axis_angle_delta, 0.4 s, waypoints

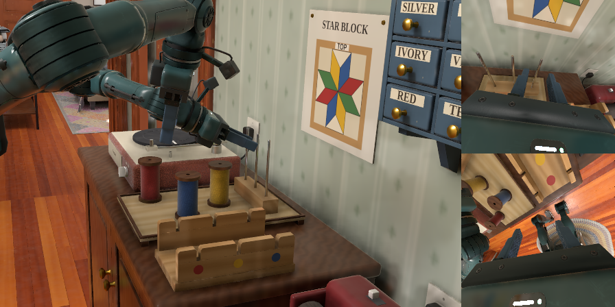R 435 -176 270, -9 24 -97, -38 -90 -19, 68. L 665 -18 182, 89 -17 -42, -18 -98 1, 37. Base. Camera 175 -1074 500, 37 88 -28, 92 -38 4

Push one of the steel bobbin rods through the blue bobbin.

right position: 1.1 -2.5 -2.4; rotation: 0.48 0.30 -0.82 9.1
left position: 0.4 0.0 -0.2; rotation: -0.25 -0.83 -0.50 0.1; gripper: 2.4
base: 0.0 0.0 0.0
